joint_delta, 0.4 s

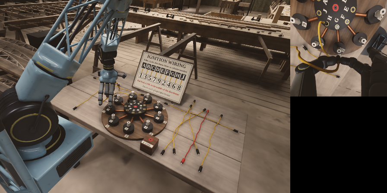R joints 25 39 45 124 131 -36 37, 576 116 1022, 1 0 -100, -94 -33 -1, 7, tips 0 -17 157, 30 95 177, 0 13 161, -30 94 177. Torso joints 642. Base. Camera -124 -454 1621, 75 35 -56, 46 -88 6

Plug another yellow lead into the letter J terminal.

R589522601472479417196493t500516491i500500500m500472481r500500500 B500500500
